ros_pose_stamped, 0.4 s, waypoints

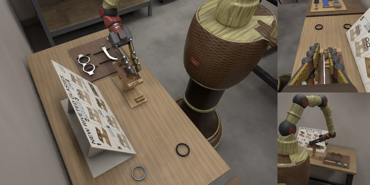R 518 -72 179, 6 85 -52, 100 -7 0, 18. Base. Camera 860 465 858, -34 -49 -80, -83 56 1
pose: {position: {x: 0.5182, y: -0.0716, z: 0.1788}, orientation: {x: -0.639, y: -0.592, z: -0.359, w: 0.334}}
gripper: {position: 0.0180}
base: {forward: 0.0000, left: 0.0000, turn_left: 0.000}

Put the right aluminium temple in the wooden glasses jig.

pose: {position: {x: 0.5182, y: -0.0716, z: 0.1788}, orientation: {x: -0.634, y: -0.597, z: -0.360, w: 0.336}}
gripper: {position: 0.0000}
base: {forward: -0.0001, left: 0.0006, turn_left: 0.000}
